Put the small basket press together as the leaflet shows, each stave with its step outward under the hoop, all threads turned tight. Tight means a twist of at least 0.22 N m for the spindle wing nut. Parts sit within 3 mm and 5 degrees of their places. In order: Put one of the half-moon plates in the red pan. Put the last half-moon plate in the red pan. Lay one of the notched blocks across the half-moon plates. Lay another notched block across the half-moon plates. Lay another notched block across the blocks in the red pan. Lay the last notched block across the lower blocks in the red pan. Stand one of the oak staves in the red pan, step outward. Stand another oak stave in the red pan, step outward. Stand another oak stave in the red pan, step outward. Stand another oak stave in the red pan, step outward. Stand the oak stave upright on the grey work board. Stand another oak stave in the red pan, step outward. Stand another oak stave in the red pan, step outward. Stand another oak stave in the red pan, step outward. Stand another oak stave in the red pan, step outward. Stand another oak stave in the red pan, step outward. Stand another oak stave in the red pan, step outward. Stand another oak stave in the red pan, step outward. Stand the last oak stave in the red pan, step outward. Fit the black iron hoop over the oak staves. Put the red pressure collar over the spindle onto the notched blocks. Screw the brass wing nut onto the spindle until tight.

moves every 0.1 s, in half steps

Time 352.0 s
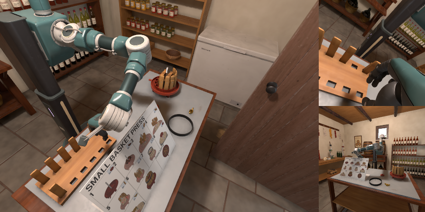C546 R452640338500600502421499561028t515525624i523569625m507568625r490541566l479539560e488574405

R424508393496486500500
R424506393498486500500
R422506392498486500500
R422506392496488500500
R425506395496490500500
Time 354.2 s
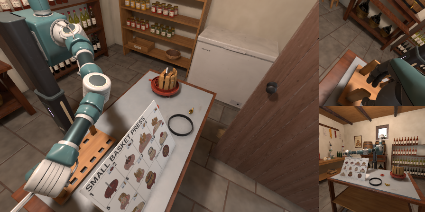C546 R422647293500600500411500547026t515526624i523568625m506567625r490541566l479539560e451596366

R499524506m500495500
R499524506t500504500i500496500m500495500
R497520506t500503500i500496500m500495500
R498512504t500503500i500496500m500495500
R500504504t500503500i500496500m500495500
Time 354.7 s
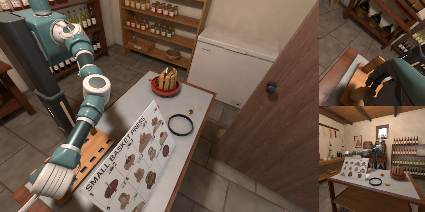C546 R422652294500600500412500547014t515531624i523561625m506559625r490541566l479539560e451598366

R500500504t500503500i500496500m500495500
Rt500503500i500496500m500495500
Rt500504500i500496500m500494499
Rt499499500i500495500m500500499
Ri500495500
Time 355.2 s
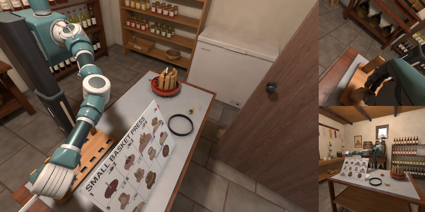C546 R422652294500600500411500547009t515532625i524556626m507555625r490541566l479539560e451598366

R498490504t500502500i500499500m500498500
R498478504t501509498i500499499m499495499r500500499l500500499
R500464504t502514496i499498498m499493498r500500497l501500497
R499456506t502516495i499495497m499493496
R501462508t501514496r500500497l501501497
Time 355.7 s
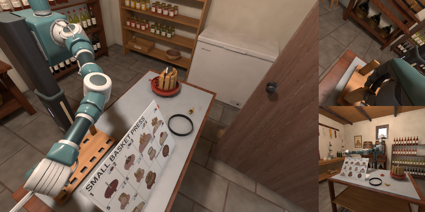C546 R422645294500600500411500546006t516534624i524556625m506554626r490540564l479539557e452596366

R505472514500498500500i499493498m500492496r500500497l501501497
R519472538500494500500r500500497
R534468565502488500500r500500497l500500498
R552468593500484500500i498494498r500500497l500500498
R558472612500482500500
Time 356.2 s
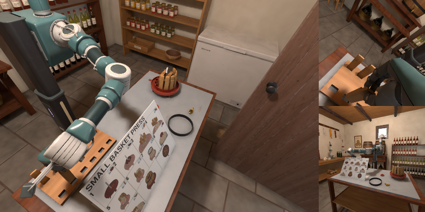C546 R430638309501600499408501538006t516534624i524555625m507554626r490540559l479540553e469591379

R561472620502480500500r500501497l500501498
R561474620502480502500
R561474618502480502500
R564476616502480500500r499501499l500501499
R564476616502480500500e531426625
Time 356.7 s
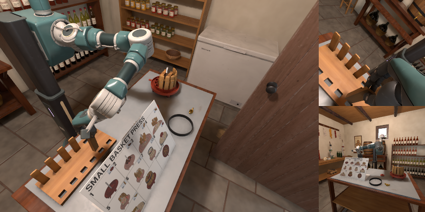C546 R447631340501600500402501520006t516534624i523555625m507554626r490542557l478541551e489569412

R563474618502480502500e520438632
R563474618502480502500r500501499
R562476616502480500500
R562476616502480500500
R562474614502480500500
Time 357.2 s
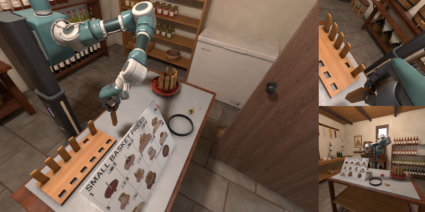C546 R463625371500600501400500502006t516534624i523555625m507554626r490542556l478541551e490555448

R562474614502480500500
R562476614502480500500
R562476614502480500500e454494610
R560476614502480500500
R560476612502480500500
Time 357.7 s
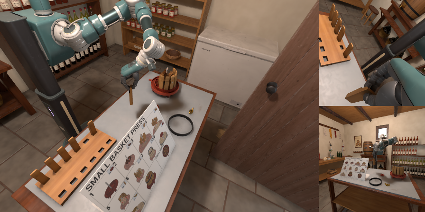C546 R480619402499600501402499483006t516534624i523555625m507554626r490542556l478541551e477550480

R560474612502480498500
R562474610502480498500
R562474612502480500500
R564476612502480500500
R564476612502480498500
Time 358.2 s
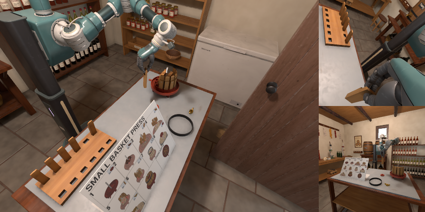C546 R496613432498600500407498465006t516534624i523555625m507554626r490542556l478541551e462550498

R562474612502480498500
R562474612502480500500e478498516
R560476610504482500500e489472493
R557476600504482498500e498450474
R541480574502486498500e505452468
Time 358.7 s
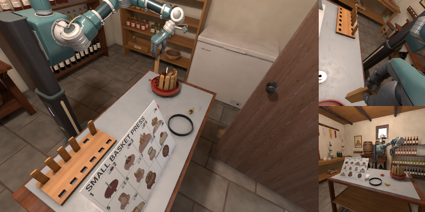C546 R511607461497600501414498449006t516534624i523555625m507554626r490542556l478541551e456546500

R526486547502492498500e511468473
R512492523e510486483
R503496506
hold
hold
hold
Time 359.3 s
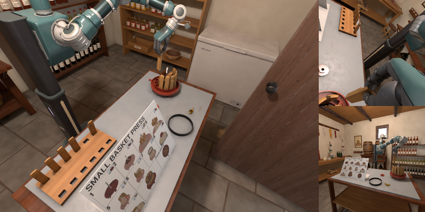C546 R514606466498600501415499447006t516534624i523555625m507554626r490542556l478541551e457541497

hold
R496498498
R495500493
hold
R496498498i499495498m499491496r500501500
hold
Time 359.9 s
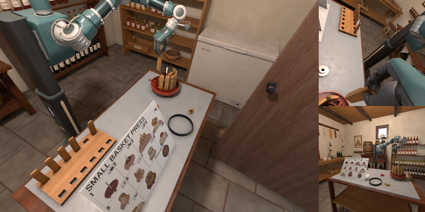C546 R514606465498600502415499447006t516534624i523555625m507554626r490543556l478541551e457541497

hold
R496500498500496500500
R498504498500494498500
R498514498498490498500
R498528496498488498500
